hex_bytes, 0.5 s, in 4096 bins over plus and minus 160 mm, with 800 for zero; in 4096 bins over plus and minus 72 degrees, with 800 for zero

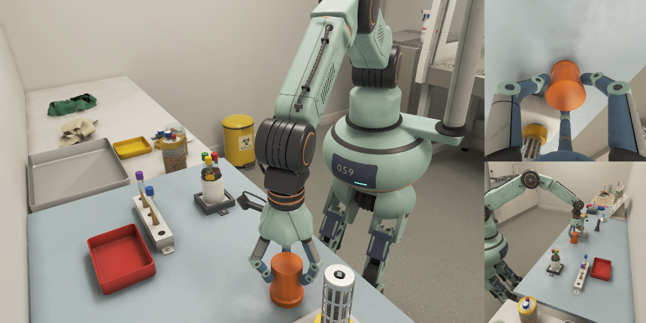R 55 488 494, 1 100 0, 92 -1 39, 55, tips 0 -35 146, 31 17 147, -31 18 146. Base. Camera 554, -2 47 88, 100 5 0

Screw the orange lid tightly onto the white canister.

80A7FA6AD800800800BC78008AA7B972F7947888C7781794800800800
